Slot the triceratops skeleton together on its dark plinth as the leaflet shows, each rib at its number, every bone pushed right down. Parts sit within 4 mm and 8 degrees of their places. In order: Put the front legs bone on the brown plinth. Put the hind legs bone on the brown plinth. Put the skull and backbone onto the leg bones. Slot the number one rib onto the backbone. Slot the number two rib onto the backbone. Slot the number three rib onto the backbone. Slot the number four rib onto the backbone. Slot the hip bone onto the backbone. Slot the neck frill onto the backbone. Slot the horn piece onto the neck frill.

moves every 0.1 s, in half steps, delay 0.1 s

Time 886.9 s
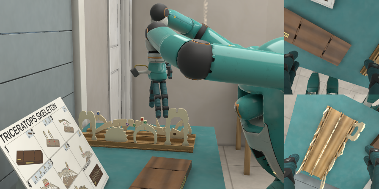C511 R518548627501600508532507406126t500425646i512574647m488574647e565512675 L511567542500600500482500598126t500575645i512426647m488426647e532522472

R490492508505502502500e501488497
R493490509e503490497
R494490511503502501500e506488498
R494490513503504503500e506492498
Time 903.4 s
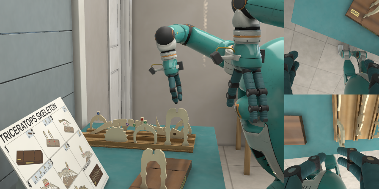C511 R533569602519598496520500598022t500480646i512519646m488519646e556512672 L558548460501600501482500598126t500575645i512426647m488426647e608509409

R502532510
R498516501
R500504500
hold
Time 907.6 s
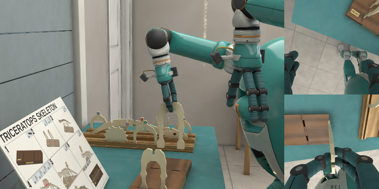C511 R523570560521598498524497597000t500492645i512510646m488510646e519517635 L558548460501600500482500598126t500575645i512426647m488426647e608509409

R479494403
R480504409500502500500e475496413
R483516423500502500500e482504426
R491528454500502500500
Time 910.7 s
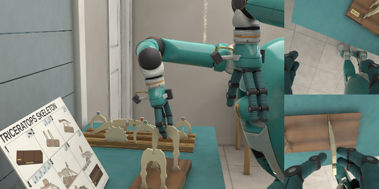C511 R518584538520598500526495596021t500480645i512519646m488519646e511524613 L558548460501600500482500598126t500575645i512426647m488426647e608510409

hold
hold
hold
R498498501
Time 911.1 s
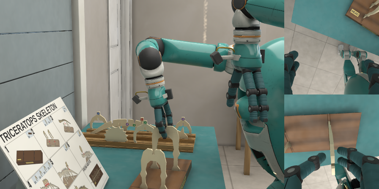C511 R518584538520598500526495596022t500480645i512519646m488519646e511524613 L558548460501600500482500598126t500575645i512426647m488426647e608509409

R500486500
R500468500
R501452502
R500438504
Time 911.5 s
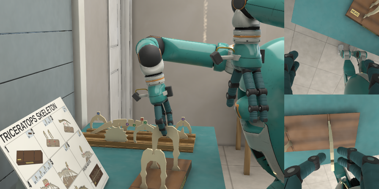C511 R517579538520598500526495596022t500480645i512519646m488519646e511521613 L558548460501600500482500598126t500575645i512426647m488426647e608510409

R493444526501500502500
R485460560501498504500
R482482586500498504500e522486579
R480504596500498506500e529492590
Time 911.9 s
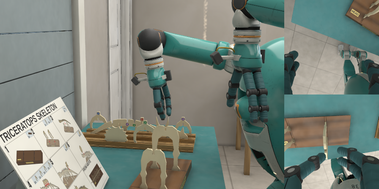C511 R515569547518598500526495597022t500480645i512519646m488519646e514516624 L558548460501600501482500598126t500575645i512426647m488426647e608509409

R478518599500498506500
R479524600500498506500
R478522599500498506500
R478522599502498506500
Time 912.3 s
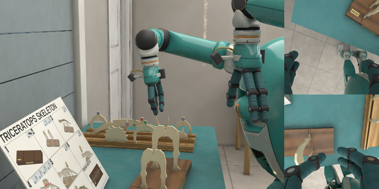C511 R511573569513599500525497597022t500480645i512519646m488519646e523518644 L558548460501600501482500598126t500575645i512426647m488426647e608509409

R477522601502498506500
R479522600500496506500
R478520599500496506500e561494562
R478520599500498506500e562490555
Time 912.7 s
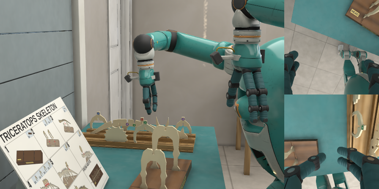C511 R506577591509600500523498597022t500480645i512519646m488519646e536518659 L558548460501600501482500598126t500575645i512426647m488426647e608509409

R477520599500498506500
R477522601500498506500
R478522599500498506500
R478522599501498508500
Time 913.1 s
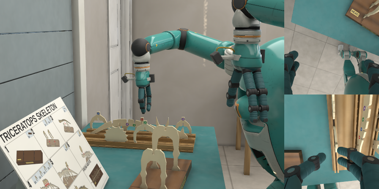C511 R501582613505600500521499598022t500480645i512519646m488519646e549517669 L558548460501600501482500598126t500575645i512426647m488426647e608509409

R480524596503498507500
R481530589502498506500
R485538566500498504500
R492542533
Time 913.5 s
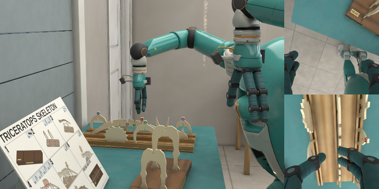C511 R497588633500600501520499598022t500480645i512519646m488519646e558516674 L558548460501600500482500598126t500575645i512426647m488426647e608509409

R497534510
R500516500
hold
hold
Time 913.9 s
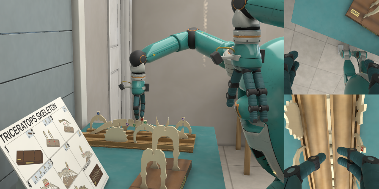C511 R496594636500600500519500598022t500480645i512519646m488519646e558517674 L558548460501600500482500598126t500575645i512426647m488426647e608509409

R499512498
R497524499
R498530501500502500500
R500532500
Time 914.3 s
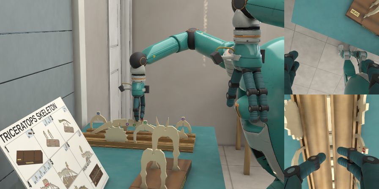C511 R496597636500600501519499598022t500480645i512519646m488519646e556518673 L558548460501600500482500598126t500575645i512426647m488426647e608509409

R500530500
R500526500
R500514500
hold
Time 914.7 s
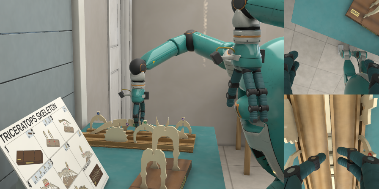C511 R496603636500600501520499598022t500480645i512519646m488519646e555520673 L558548460501600500482500598126t500575645i512426647m488426647e608509409

hold
Rt500503500i500497500m500497500
Rt500504500i500496500m500496500
hold
Rt500504500i500496500m500496500
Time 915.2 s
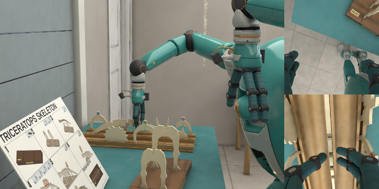C511 R496603636499600501520500598016t500483645i512516646m488516646e555520673 L558548460501600500482500598126t500575645i512426647m488426647e608509409

Rt500504500i500496500m500496500
Rt500504500i500496500m500496500
Rt500504500i500496500m500496500
Rt500504500i500496500m500496500
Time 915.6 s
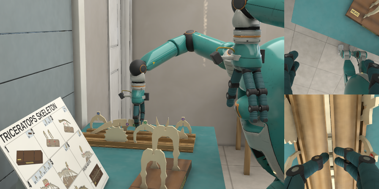C511 R496603636499600501520500598007t500487645i512512646m488512646e555520673 L558548460501600500482500598126t500575645i512426647m488426647e608509409

Rt500504500i500496500m500496500
Rt500504500i500496500m500495500
Rt500501500i500499500m500499500
Rt500509496i500494497m500493497
R500502500t500518490i500487493m500487493
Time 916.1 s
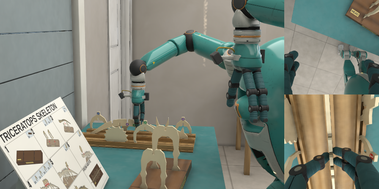C511 R496603636499600501520500598003t500489646i512509647m488510647e555519673 L558548460501600500482500598126t500575645i512426647m488426647e608509409

Rt500523486i500482491m500482491
R500498500t500522487i500483492
R500480500
R499458498i500483492
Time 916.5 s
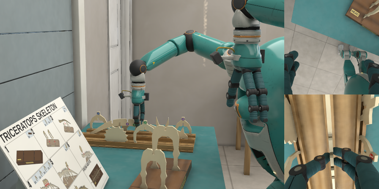C511 R496602636499600501520499598000t500491644i512508646m488509646e556519673 L558548460501600500482500598126t500575645i512426647m488426647e608509409

R502438495
R506426489500504500500
R519424467499512498500
R533428446499520498500
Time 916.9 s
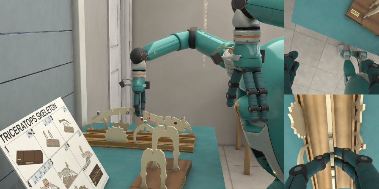C511 R498587632499600500524500597000t500491644i512508646m488509646e559515674 L558548460501600500482500598126t500575645i512426647m488426647e608509409

R543448429499526498500
R550466418499532498500
R554478412501534497500e473496487
R554480412499534498500
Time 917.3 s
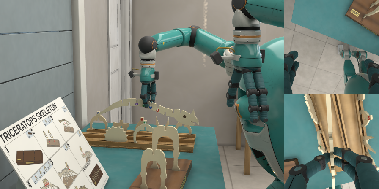C511 R508578615500600501545499589000t500491644i512508646m488509646e556514672 L558548460501600500482500598126t500575645i512426647m488426647e608509409

R553480411499534498500
R554482412499534496500
R551482411499534498500
R549480410499536498500e435494448
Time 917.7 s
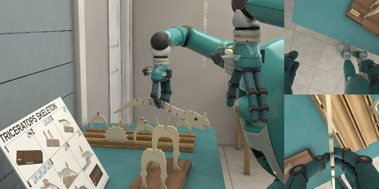C511 R520574595500600500566500575000t500491644i512508646m488509646e545515666 L558548460501600500482500598126t500575645i512426647m488426647e608509409

R540478405499536496500
R531478404499538496500
R520478402501542497500
R510478399501542497500
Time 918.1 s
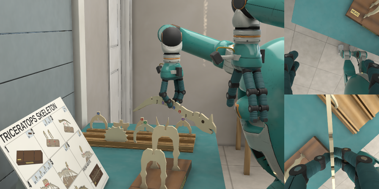C511 R527569574501600500585499553000t500491644i512508646m488509646e528513649 L558548460501600500482500598126t500575645i512426647m488426647e608509409

R501478399499542498500e444482401
R491476400499544498500e458476403
R480476400499544498500e467478404
R473478403499542498500
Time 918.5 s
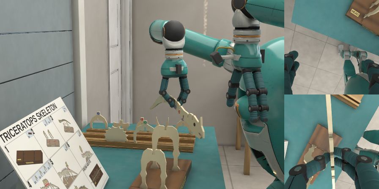C511 R525564552503600500597497523000t500491644i512508646m488509646e518508627 L558548460501600500482500598126t500575645i512426647m488426647e608509409

R465476404500542500500
R463476405500542500500t500521488m500482491
R463486405500542500500
R464502409500540500500
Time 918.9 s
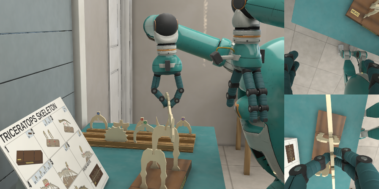C511 R518559531504600500599496491000t500491644i512508646m488509646e514506606 L558548460501600500482500598126t500575645i512426647m488426647e608509409

R470534428500532500500
R479562452498522501500
R491564476498510501500
R497550493
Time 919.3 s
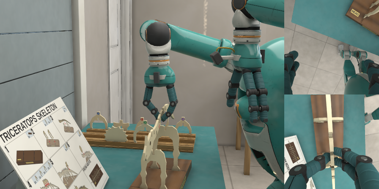C511 R513570519504600499596496473000t500491644i512508646m488509646e513511594 L557548460501600500482500598126t500575645i512426647m488426647e608509409

R500526500
R501508502500500500500
hold
hold
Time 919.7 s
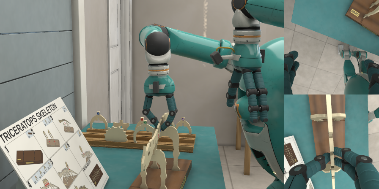C511 R513573519504600499596496473000t500491644i512508646m488509646e512513594 L558548460501600500482500598126t500575645i512426647m488426647e608509409

R498508501497502499500
R496514501
R496516501499502498500
R498514501
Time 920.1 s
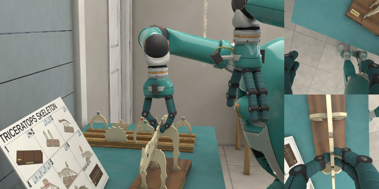C511 R512575519505600498596495472000t500491644i512508646m488509646e512514595 L558548460501600500482500598126t500575645i512426647m488426647e608509409

R500516500
R500518500
R500522500
R502524499
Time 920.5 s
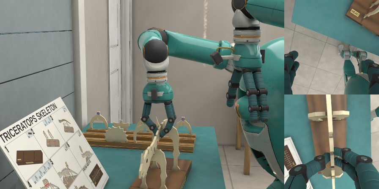C511 R512580519505600498596495472000t500491644i512508646m488509646e511516595 L558548460501600500482500598126t500575645i512426647m488426647e608509409

R502524499
R500522500
R500514500
hold
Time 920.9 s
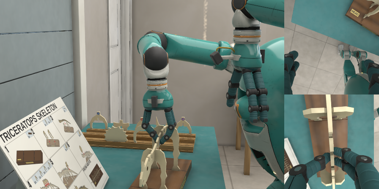C511 R512584519505600498596495472000t500492644i512508646m488509646e511519595 L558548460501600500482500598126t500575645i512426647m488426647e608509409

hold
Rt500511495i500491496m500490496
Rt500500501i500499500m500499500
Rt500498500i500501500m500501500
Rt500498500i500503500m500503500
Rt500497499i500504500m500504500
Rt500492500i500508500m500509500
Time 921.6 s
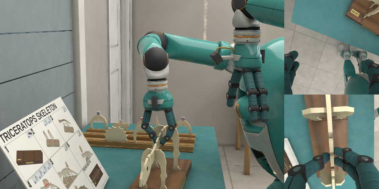C511 R512584519505600498596495472006t500488645i512511646m488511646e511519595 L558548460501600500482500598126t500575645i512426647m488426647e608509409

Rt500492500
Ri500506500
hold
hold
